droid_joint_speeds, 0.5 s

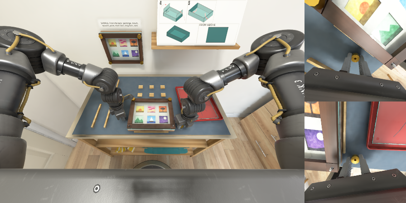R joints 99 20 -122 131 -62 -11 -4, 373 -170 37, 0 0 -100, 32 -95 0, 24. L joints 101 23 -124 120 -59 -5 -62, 429 183 37, 0 0 -100, -90 -43 0, 22. Torso joints 706. Base. Head 0 53. Camera 125 0 594, 61 0 -79, 0 -100 0

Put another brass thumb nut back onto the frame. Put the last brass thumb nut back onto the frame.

[0.25, 0.02, 0.11, 0.13, -0.02, 0.25, -1.29, 1.00, 0.20, 0.04, 0.14, 0.14, -0.12, 0.20, 1.81, 1.00, 0.002, 0.000, 0.000, 0.000, 0.00, 0.00]
